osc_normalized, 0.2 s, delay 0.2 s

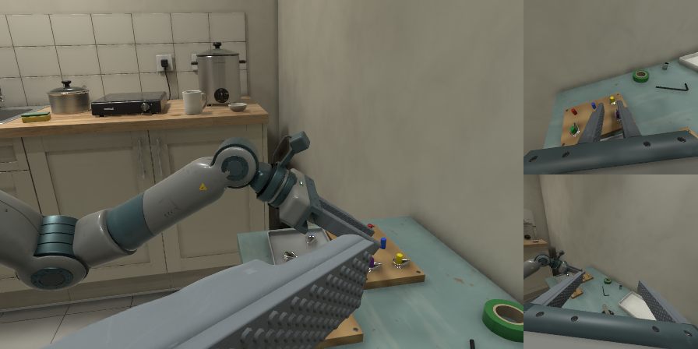R 628 -114 1098, 72 66 -22, 66 -75 -6, 128. L 803 339 863, 82 -17 -54, -21 -98 -1, 31. Camera 543 -151 1172, 15 93 -34, 99 -17 -2

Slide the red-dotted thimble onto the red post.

[0.001, 0.002, 0.000, 0.000, 0.000, 0.000, -1.00, 0.001, 0.195, -0.021, 0.000, 0.000, 0.000, 0.52]
